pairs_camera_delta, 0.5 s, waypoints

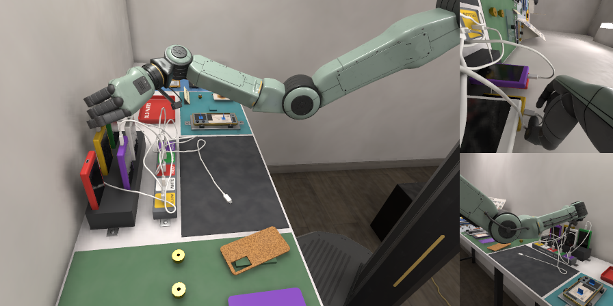R -317 -73 609, -89 45 5, 14 39 -91, 12, tips 25 33 129, 23 77 131, 8 52 89, -14 48 80. Base. Camera 532, 9 -79 -61

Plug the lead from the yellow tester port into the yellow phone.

position x=+2 y=-1 z=-1 rotation rx=-0.1 ry=+0.0 rz=+0.0 grip=-2 thumb thumb_x=-2 thumb_y=+2 thumb_z=+0 index index_x=+0 index_y=+0 index_z=+0 middle middle_x=+0 middle_y=+0 middle_z=+0 ring ring_x=+0 ring_y=+0 ring_z=+0 | base forward=+0 left=+0 turn_left=+0.1
